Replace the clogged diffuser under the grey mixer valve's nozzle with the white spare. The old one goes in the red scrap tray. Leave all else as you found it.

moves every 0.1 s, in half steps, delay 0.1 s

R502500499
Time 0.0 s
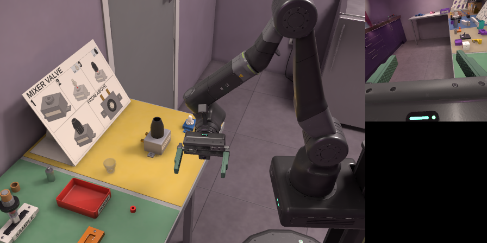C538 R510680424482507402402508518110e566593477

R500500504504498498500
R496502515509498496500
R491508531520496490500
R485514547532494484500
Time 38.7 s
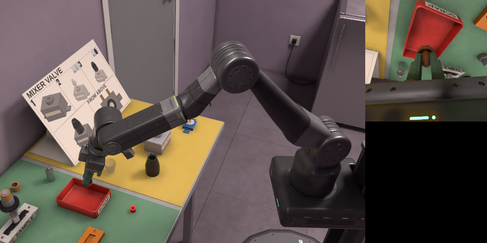C538 R426722453462592496511500401015e529621455

R489560492
R498550496
R502536499
R503526501500500500517
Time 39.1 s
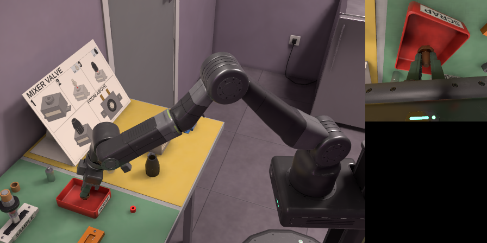C538 R424733451461592496511500401015e524627454

R503512501
hold
R503504501
hold
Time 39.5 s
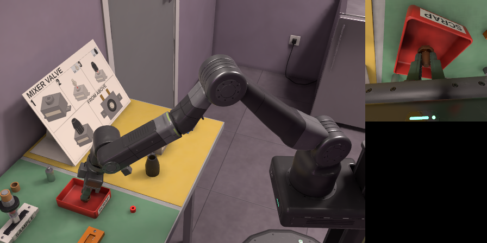C538 R424735451461592496511500401031e523628454

hold
hold
hold
hold
R503484501
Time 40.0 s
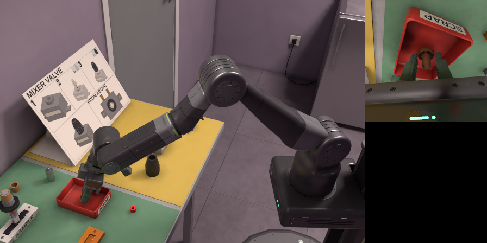C538 R424735451461592496511500401032e523628454

R505464502
R511436504
R517414507
R529404519500502500500
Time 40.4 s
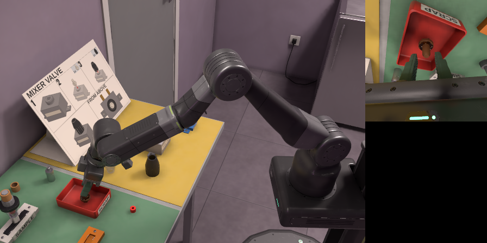C538 R426723452461592496511500401032e529621455

R540406532501504497500
R554420547501504497500
R565440562501506497500
R573462572503508496500
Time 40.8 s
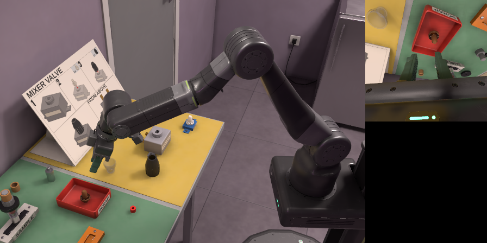C538 R437706461462593498508501400032e541608461

R575478577503508496500
R577488581503510496500
R578490582503510496500
R577492581503510496500
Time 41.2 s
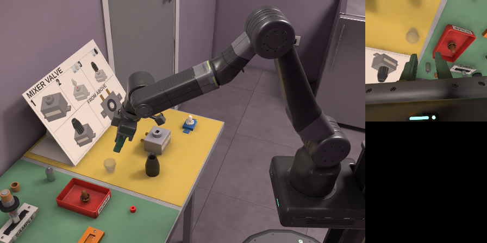C538 R454702479464593502501502400032e553599468

R576494579501512497503
R579496580501514497500
R579498580501514497500
R577500581501514497500
